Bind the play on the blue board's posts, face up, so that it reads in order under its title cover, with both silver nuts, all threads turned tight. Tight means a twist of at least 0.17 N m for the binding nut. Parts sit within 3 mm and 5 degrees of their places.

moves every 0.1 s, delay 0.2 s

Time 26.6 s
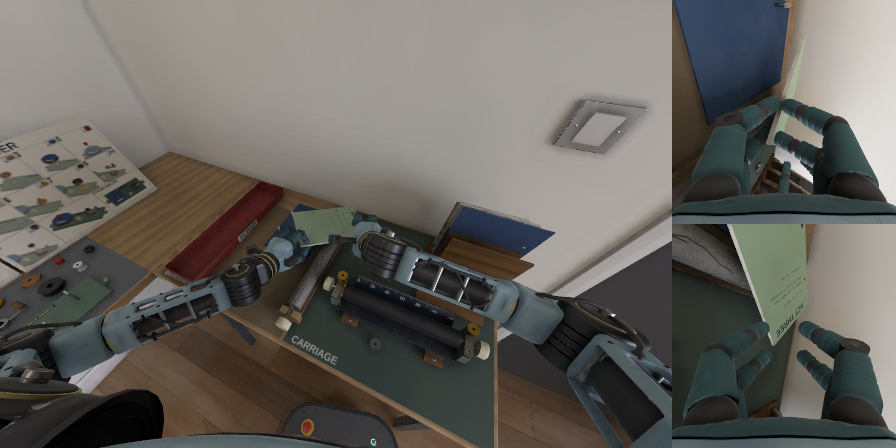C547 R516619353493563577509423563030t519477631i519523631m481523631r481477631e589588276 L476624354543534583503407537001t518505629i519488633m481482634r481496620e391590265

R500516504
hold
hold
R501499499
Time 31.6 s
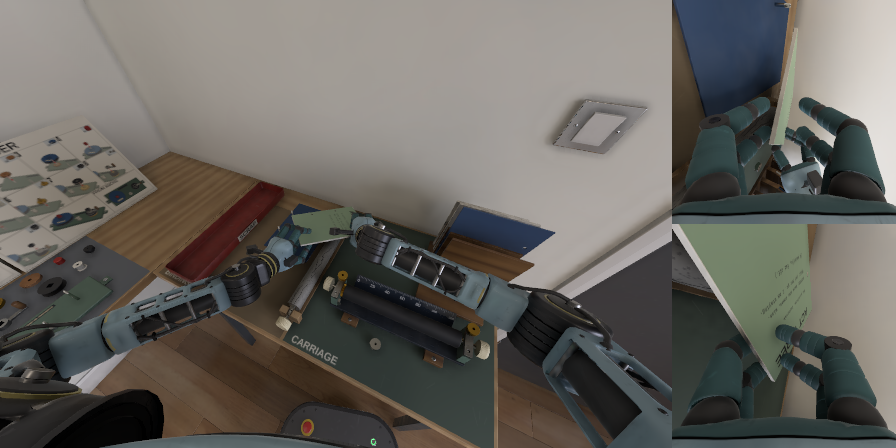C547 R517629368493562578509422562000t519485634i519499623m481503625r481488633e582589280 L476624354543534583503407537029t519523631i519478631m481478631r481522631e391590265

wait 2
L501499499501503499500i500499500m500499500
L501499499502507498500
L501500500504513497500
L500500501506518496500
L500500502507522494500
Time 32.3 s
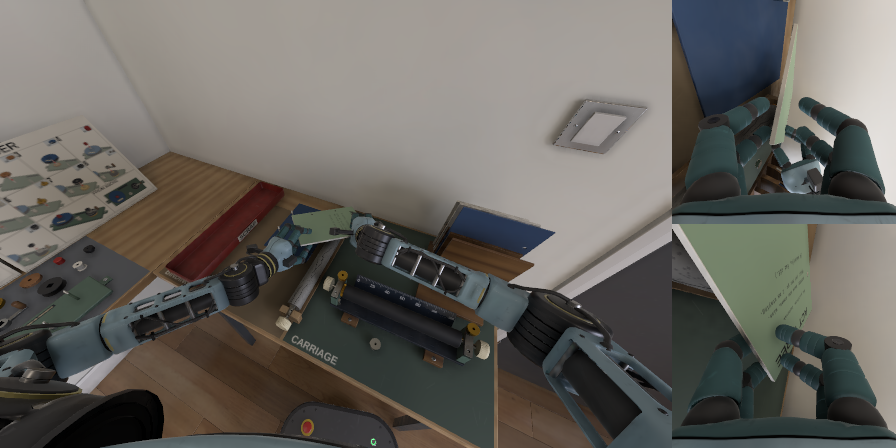C547 R517629368493562578509422562000t519485634i519499623m481503625r481488633e582589280 L477624354548532582503406535030t519523631i519477631m481477631r481522631e390590265

L500500501507524494500
L501501501506526496500
L502500501504526498500
L504499502500525503500
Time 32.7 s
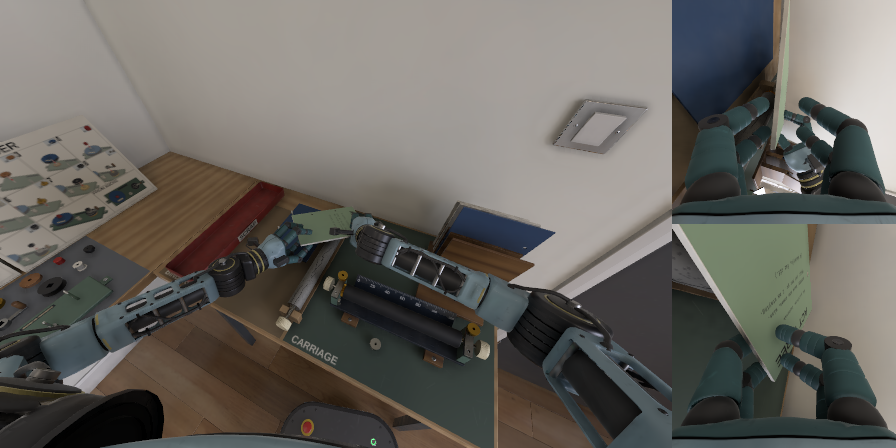C547 R517629368493562578509422562000t519485634i519499623m481503625r481488633e582589280 L477624355569522568505404526030t519523631i519477631m481477631r481523631e390590262

L505498502496523509500
L504498503492520515500
L504498503490518518500
L503498503489515519500
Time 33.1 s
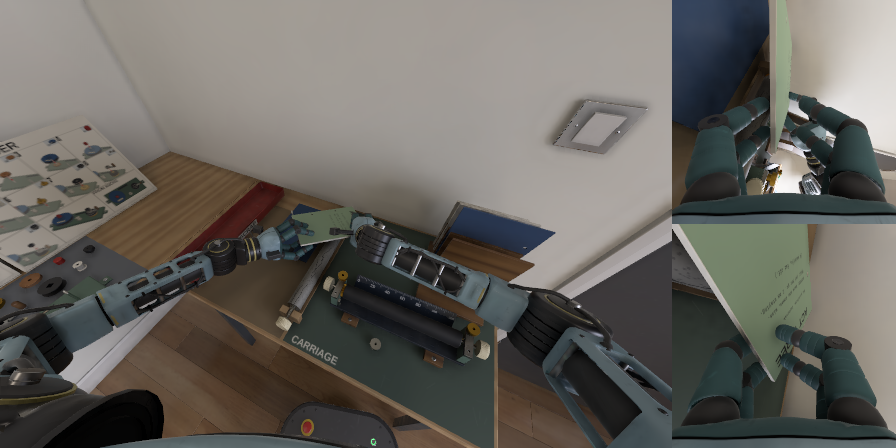C547 R517629368493562578509422562000t519485634i519499623m481503625r481488633e582589280 L479624355585526545517404524030t519523631i519477631m481477631r481523631e390587269

L503499503490513518500
L503497503492510514500
L503496502495507510500
L502496501497504506500
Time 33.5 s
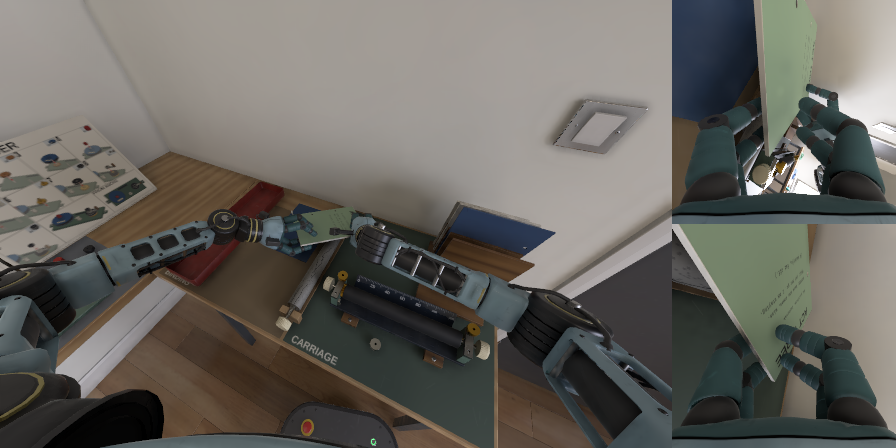C547 R517629368493562578509422562000t519485634i519499623m481503625r481488633e582589279 L480625356584548525541414530030t519523631i519477631m481477631r481523631e391576281

hold
hold
hold
Lt500492500i500508500m500508500r500492500
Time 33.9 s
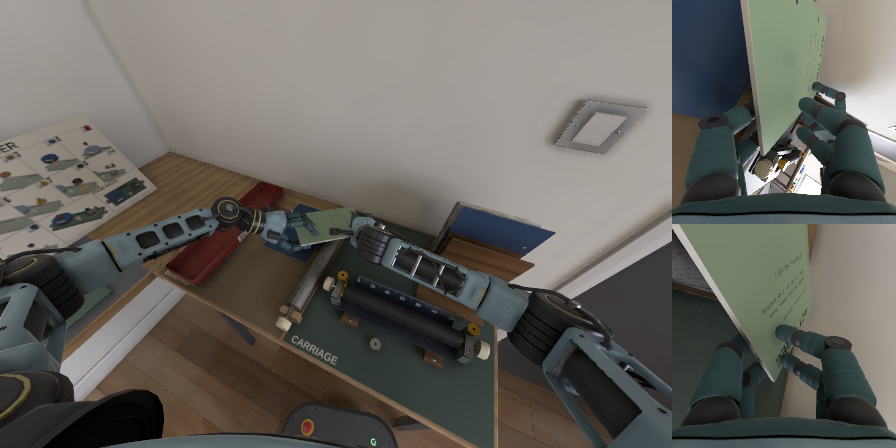C547 R517629368493562578509422562000t519485634i519499623m481503625r481488633e582589279 L480624356581555519548418531030t519523631i519477631m481477631r481523631e393574285

Lt500484498i500506502m500507501r500486496
Lt500483497i500506502m500507501r500486496
Lt500482495i500508500m500508500r500486495
Lt500486495i500510499m500508500r500487494
Lm500508499r500487493
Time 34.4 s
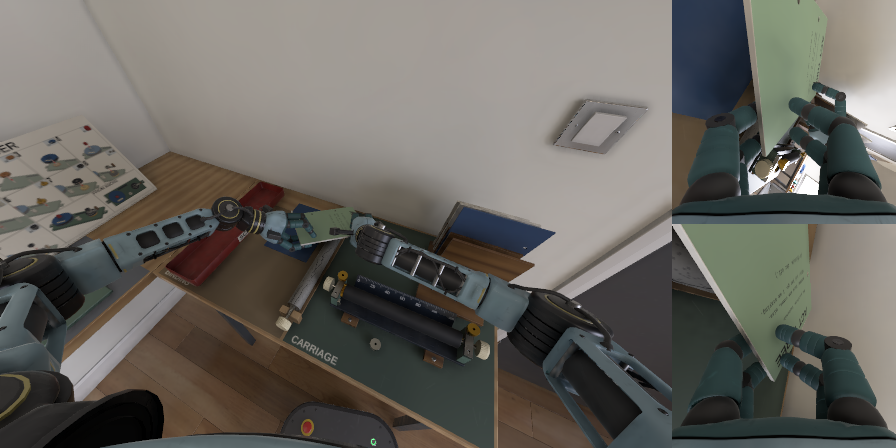C547 R517629368493562578509422562000t519485633i519499623m481503625r481488633e582589279 L480624356581555519548418531011t519509629i519482633m481483632r481512629e393574285

Lt499486493i500511497m500510498r500488493
Lt499482489i500512496r500488492
Lt499481487r500488492
Lt499480484r500489492
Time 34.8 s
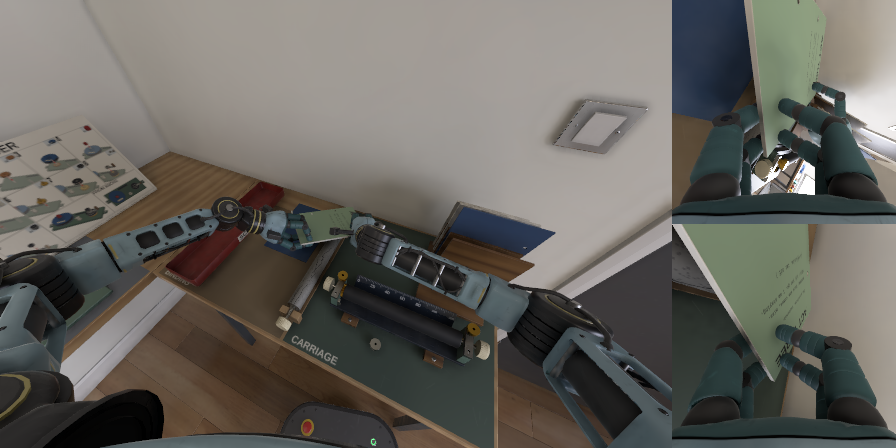C547 R517629368493562578509423563000t519485633i519499623m481503625r481488633e582589280 L480624357581555519548418531000t518500627i519485633m481485634r481499623e393574285

Lt500480484r500489492
Lt500480484r500489492
hold
Rt500491500i500508505m500509503r500493500
Rt500488499i500512505m500509502
Rt500490498i500513506r500494499
Rt500493499i500512505m500509502r500494500
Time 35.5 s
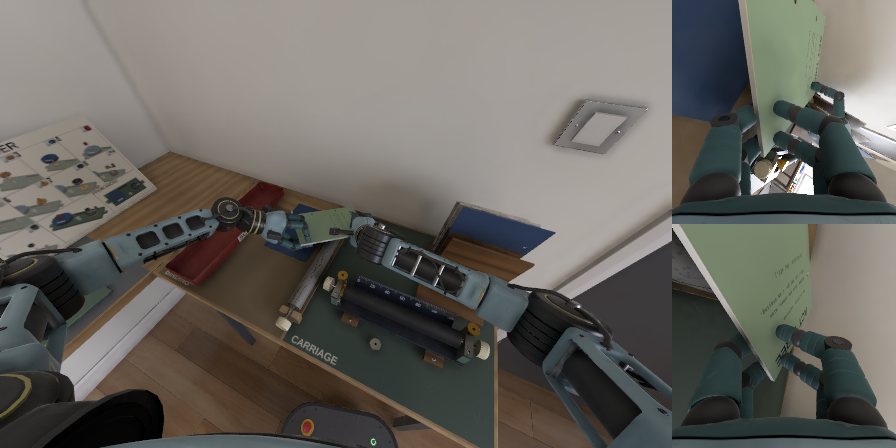C547 R517629368493562578509422563004t519481633i519501624m481505625r481486633e582589280 L481624357582554519548417530000t518497624i519482634m481482634r481495621e393574285

Rt500502499i500512503m500512503r500497499
Rt500505499i500511502m500511503r500499499
Rt500506499i500509501m500508503
Rt500504500i500505501r500500499
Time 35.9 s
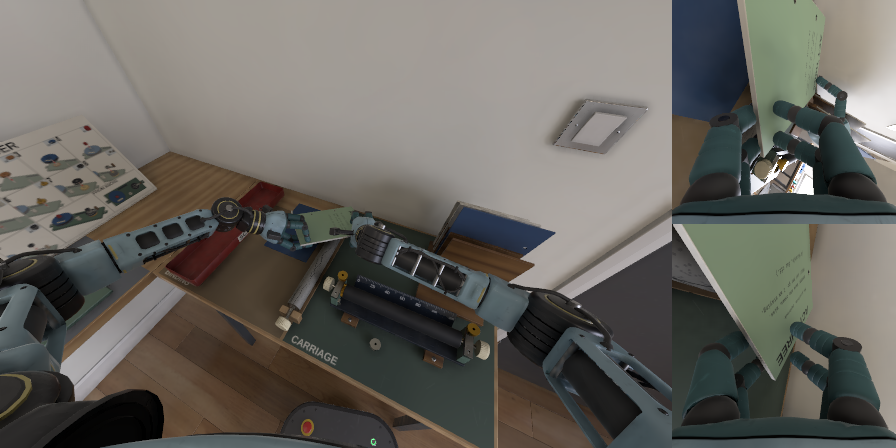C547 R517629368493562578509423563025t519474632i519516630m481517628r481480633e582589279 L480624357582554519547417530000t518496624i519482634m481482634r481495620e393574285

hold
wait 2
R501498489t500503499i500495500m500496500r500503499
R502496480e510500495
R502492470r500502500e515501492
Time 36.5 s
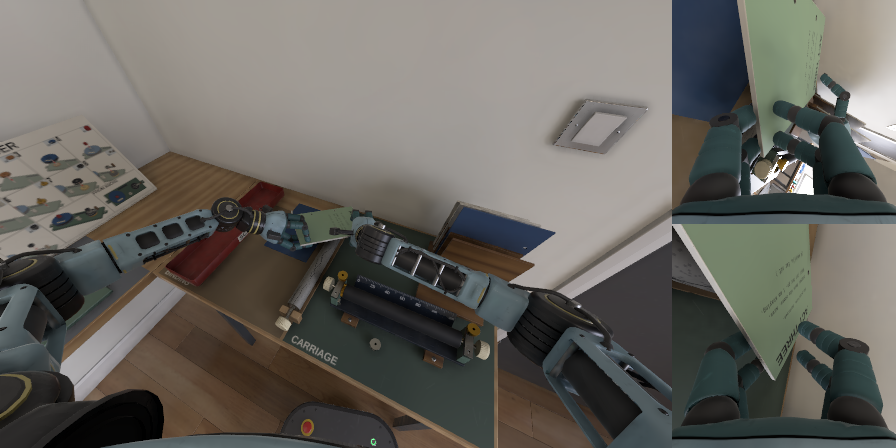C547 R517629368493562578509423563027t519480632i519522631m481523631r481480631e582588280 L480624357582554519547417530000t518496624i519482634m481482634r481495620e393574285

R502488467t500502500m500499500r500502500e515500492
R501477472t500505499i500494498m500494499r500508498e514497495
R501465479t500509497i500489496m500489496r500513495e511491500 Lt501499500r500496497
R502458486499499503500t500499500i500500501m500499500r500499500e512487503 L500497499500500498500t501498500r500494496
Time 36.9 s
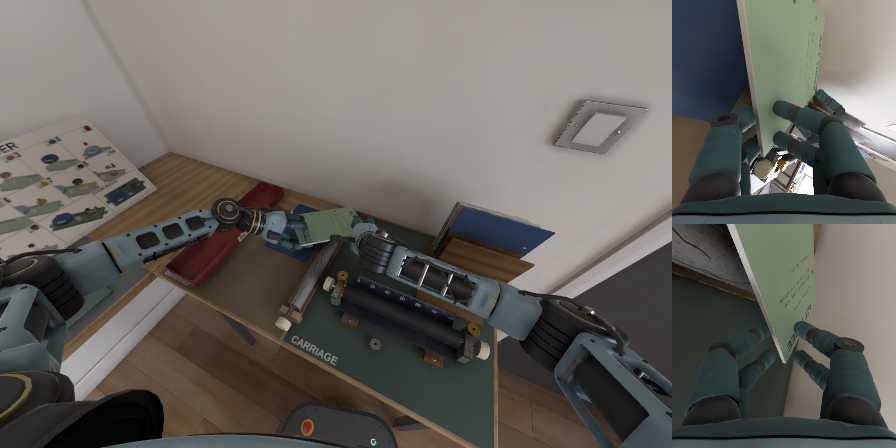C547 R517627360493562578509423563020t519482631i519518631m481519631r481483631e586589277 L480624356582554519547417530000t518496624i519482634m481482634r481495620e393574285

R504455490496498506500i500503501m500502501 L500494499501500494500t502497500r500492494
R510447491492497511500t500495502i500506502 L500489499502500491500t502493498r500490493
R516438490488496515500 L500487498502500489500t501490496r500489492
R525432488484495518500 L500488496503497490500t500488493r500489491
